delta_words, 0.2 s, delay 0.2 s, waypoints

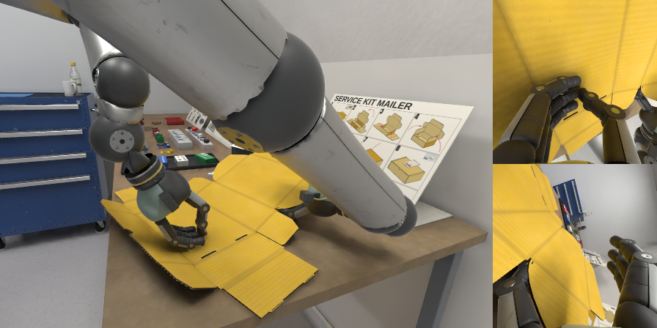R 81 223 569, -74 3 68, 11 -98 17, 108, tips 0 -65 144, 23 61 147, 0 61 147, -23 61 147. L -93 294 459, 43 87 25, 74 -50 46, 0, tips 0 12 145, 23 0 144, 0 -1 144, -23 0 144. Base. Camera 310, 1 31 95, 100 -3 0

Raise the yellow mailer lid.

R right 1 down 1 away 1 tipaway 0 close 15t500505501i500500500m500500500r500500500 L right 1 down 8 tipaway 0 open 1t500495498i500496503m500497503r500497502 B500499500
